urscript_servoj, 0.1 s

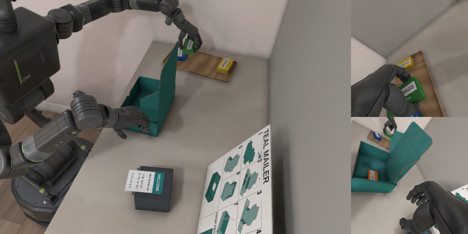R joints 78 25 -40 83 79 -82 -20, 590 -67 961, 7 15 -99, 41 90 17, 45, tips 15 17 124, 21 77 126, 4 76 125, -13 77 122, -28 80 109. L joints 79 84 -60 91 73 -67 25, 512 550 911, 0 0 -100, -96 -29 0, 49, tips 15 -14 125, 23 -78 125, 7 -79 125, -10 -42 56, -22 -41 51. Torso joints 189. Base. Camera 978 -587 1674, -29 64 -71, 89 45 4
servoj([1.3626, 0.4327, -0.6915, 1.4560, 1.3850, -1.4325, -0.3572]) # right
rq_move(136) # right
set_thumb([0.015, 0.017, 0.124]) # right
set_index([0.021, 0.077, 0.126]) # right
set_middle([0.004, 0.076, 0.125]) # right
set_ring([-0.013, 0.077, 0.122]) # right
set_little([-0.028, 0.080, 0.109]) # right
servoj([1.3832, 1.4612, -1.0438, 1.5892, 1.2740, -1.1626, 0.4400]) # left
rq_move(124) # left
set_thumb([0.015, -0.014, 0.125]) # left
set_index([0.023, -0.078, 0.125]) # left
set_middle([0.007, -0.079, 0.125]) # left
set_ring([-0.010, -0.042, 0.056]) # left
set_little([-0.022, -0.041, 0.051]) # left
set_torso([0.189])
set_base([0.000, 0.000, 0.0000])

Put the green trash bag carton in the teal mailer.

set_index([0.021, 0.077, 0.125]) # right
set_middle([0.004, 0.077, 0.125]) # right
servoj([1.3924, 1.4948, -1.0180, 1.7751, 1.2619, -1.2316, 0.5555]) # left
rq_move(164) # left
set_thumb([0.015, -0.026, 0.123]) # left
set_index([0.023, -0.072, 0.125]) # left
set_middle([0.006, -0.072, 0.124]) # left
set_little([-0.021, -0.040, 0.052]) # left
set_base([0.000, 0.000, 0.0001])
